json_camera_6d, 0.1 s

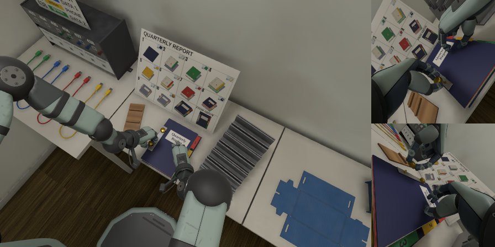R -34 111 826, -7 -3 100, -16 -99 -4, 16, tips 13 26 104, 20 55 106, 5 55 105, -8 33 56. L -137 77 815, 2 43 90, -70 65 -30, 14, tips 13 -25 104, 20 -51 105, 5 -52 105, -9 -36 47. Base. Camera 841, -2 -42 -91
{"right": {"position": [-0.034, 0.111, 0.826], "rotation": [-0.984, 0.163, -0.065, -0.161, -0.986, -0.045], "gripper": 0.016, "thumb": [0.013, 0.026, 0.104], "index": [0.020, 0.055, 0.106], "middle": [0.005, 0.055, 0.105], "ring": [-0.008, 0.033, 0.056]}, "left": {"position": [-0.137, 0.077, 0.815], "rotation": [0.712, 0.628, -0.314, -0.702, 0.648, -0.295], "gripper": 0.014, "thumb": [0.013, -0.025, 0.104], "index": [0.020, -0.051, 0.105], "middle": [0.005, -0.052, 0.105], "ring": [-0.009, -0.036, 0.047]}, "base": [0.000, 0.000, 0.000]}

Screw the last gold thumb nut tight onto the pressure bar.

{"right": {"position": [-0.033, 0.117, 0.835], "rotation": [-0.984, 0.169, -0.062, -0.167, -0.985, -0.036], "gripper": 0.041, "thumb": [0.011, 0.001, 0.105], "index": [0.020, 0.055, 0.105], "middle": [0.005, 0.055, 0.105], "ring": [-0.008, 0.033, 0.055]}, "left": {"position": [-0.137, 0.076, 0.816], "rotation": [0.711, 0.629, -0.314, -0.703, 0.647, -0.297], "gripper": 0.000, "thumb": [0.014, -0.041, 0.099], "index": [0.018, -0.043, 0.103], "middle": [0.004, -0.046, 0.102], "ring": [-0.009, -0.035, 0.048]}, "base": [0.000, 0.000, 0.000]}
